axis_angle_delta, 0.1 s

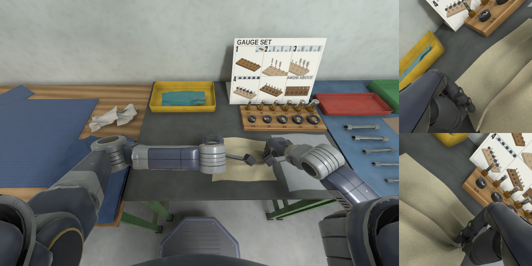R 381 -269 33, 1 0 -100, 100 9 1, 0, tips 11 47 120, 22 48 125, 4 59 125, -13 47 122, -28 75 109. L 388 -65 32, 1 0 -100, -99 16 -1, 0, tips 13 -52 119, 21 -44 123, 3 -56 124, -13 -48 122, -28 -50 109. Base. Head 0 54. Camera 105 -1 582, 58 0 -81, 0 -100 0

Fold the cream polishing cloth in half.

right position: 0.0 0.0 0.0; thumb: 0.7 1.5 -0.7; index: -0.3 -1.6 -0.7; middle: 0.0 -0.6 -0.3; ring: 0.0 0.0 0.0; little: 0.0 -0.1 0.0
left position: -0.1 -0.4 0.1; rotation: 0.03 0.28 -0.96 2.0; gripper: 2.4; thumb: 0.2 3.0 0.5; index: 0.1 -2.5 0.3; middle: 0.0 -1.7 0.1; ring: -0.1 -2.7 0.1; little: -0.1 -2.5 0.1
